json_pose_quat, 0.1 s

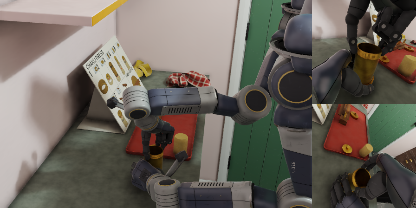R 431 55 907, 0 0 -100, -22 -98 0, 50, tips 15 14 124, 23 79 125, 6 79 125, -10 43 56, -22 41 51. L 429 51 826, 1 -79 -61, -96 17 -24, 57, tips 15 -11 124, 22 -82 125, 4 -84 125, -13 -83 122, -28 -80 109. Base. Camera 121 926 1511, 30 -85 -44, -94 -35 3
{"right": {"position": [0.431, 0.055, 0.907], "rotation": [0.001, -0.994, 0.110, 0.000], "gripper": 0.050, "thumb": [0.015, 0.014, 0.124], "index": [0.023, 0.079, 0.125], "middle": [0.006, 0.079, 0.125], "ring": [-0.010, 0.043, 0.056], "little": [-0.022, 0.041, 0.051]}, "left": {"position": [0.429, 0.051, 0.826], "rotation": [0.258, 0.536, -0.720, 0.356], "gripper": 0.057, "thumb": [0.015, -0.011, 0.124], "index": [0.022, -0.082, 0.125], "middle": [0.004, -0.084, 0.125], "ring": [-0.013, -0.083, 0.122], "little": [-0.028, -0.080, 0.109]}, "base": [0.000, 0.000, 0.000]}

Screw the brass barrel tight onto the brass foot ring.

{"right": {"position": [0.431, 0.054, 0.907], "rotation": [0.002, -0.994, 0.110, 0.001], "gripper": 0.037, "thumb": [0.015, 0.015, 0.124], "index": [0.024, 0.078, 0.125], "middle": [0.007, 0.079, 0.125], "little": [-0.021, 0.041, 0.051]}, "left": {"rotation": [0.259, 0.538, -0.719, 0.356], "gripper": 0.043, "thumb": [0.014, -0.023, 0.124], "index": [0.022, -0.078, 0.125], "middle": [0.004, -0.081, 0.125], "ring": [-0.012, -0.081, 0.122]}}
